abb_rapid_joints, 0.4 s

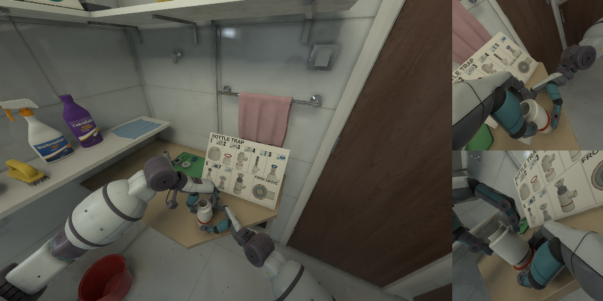R joints 33 25 -44 110 -142 22 -115, 573 150 26, -3 95 -31, 100 3 0, 58, tips 23 19 153, 31 96 155, 6 98 154. L joints 47 46 -27 127 57 -78 -2, 574 153 123, 1 1 -100, -63 77 1, 55, tips 21 -18 153, 34 -93 154, 8 -94 154. Torso joints 463. Base. Camera 212 12 660, 81 11 -57, 14 -99 0
T_ROB_R: MoveAbsJ [33.5,24.7,-44.3,109.5,-142.4,22.5,-114.9], vmax, fine, tool0;
T_ROB_R: g_MoveTo 57.9;
T_ROB_R: Set_thumb [22.7,18.6,153.0];
T_ROB_R: Set_index [30.7,96.3,154.6];
T_ROB_R: Set_middle [6.3,97.7,154.2];
T_ROB_L: MoveAbsJ [46.8,45.5,-26.8,127.3,57.3,-78.2,-2.1], vmax, fine, tool0;
T_ROB_L: g_MoveTo 55.2;
T_ROB_L: Set_thumb [21.0,-18.1,153.4];
T_ROB_L: Set_index [34.0,-93.4,154.4];
T_ROB_L: Set_middle [8.5,-94.1,154.3];
Set_torso [463.2];
Set_base [0.0,0.0,0.0];

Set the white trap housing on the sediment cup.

T_ROB_R: MoveAbsJ [33.7,24.8,-44.6,109.1,-142.1,22.3,-115.0], vmax, fine, tool0;
T_ROB_R: g_MoveTo 43.3;
T_ROB_R: Set_thumb [21.9,54.4,144.3];
T_ROB_R: Set_index [29.8,73.0,150.2];
T_ROB_R: Set_middle [5.8,84.7,151.2];
T_ROB_L: MoveAbsJ [46.5,45.5,-26.9,127.1,57.1,-77.9,-2.3], vmax, fine, tool0;
T_ROB_L: g_MoveTo 40.7;
T_ROB_L: Set_thumb [24.7,-55.1,145.4];
T_ROB_L: Set_index [31.7,-75.1,150.6];
T_ROB_L: Set_middle [8.8,-75.7,149.2];
Set_base [0.0,0.1,0.0];
